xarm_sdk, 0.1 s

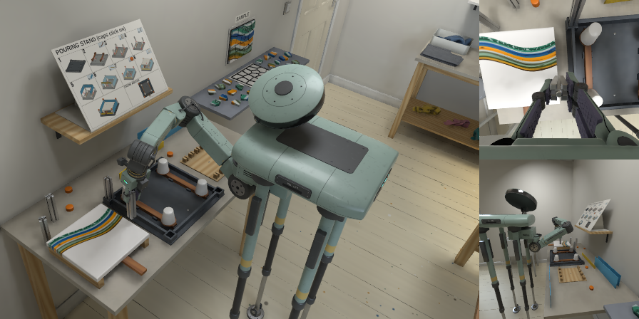R 512 329 1019, 27 -3 -96, -9 -100 0, 23. Base. Camera -294 1096 2085, 36 -70 -62, -84 -53 11
arm.set_servo_cartesian([512.5, 328.7, 1018.6, 179.8, -16.0, -5.0])
arm.set_gripper_position(166)
base.move(0.0, 0.0, 0.0)

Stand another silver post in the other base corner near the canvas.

arm.set_servo_cartesian([462.9, 305.2, 1012.9, 179.8, -15.2, -3.0])
arm.set_gripper_position(103)
base.move(0.0, -0.1, 0.0)
